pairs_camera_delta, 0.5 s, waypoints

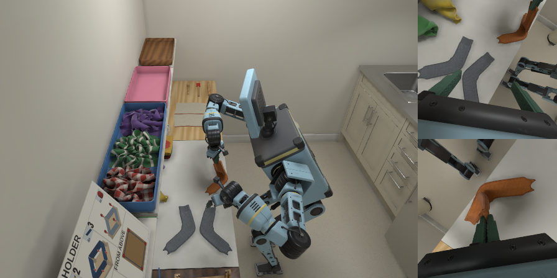R 46 129 1787, 9 70 71, -56 62 -55, 4. L 53 300 1454, -20 39 90, 92 -24 31, 110. Base. Camera 1348, 2 -78 -62

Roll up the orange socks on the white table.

R: position x=-15 y=+40 z=-5 rotation rx=+5.4 ry=-1.0 rz=-4.8 grip=-3 | L: position x=+0 y=+0 z=+0 | base forward=+0 left=+0 turn_left=+0.0
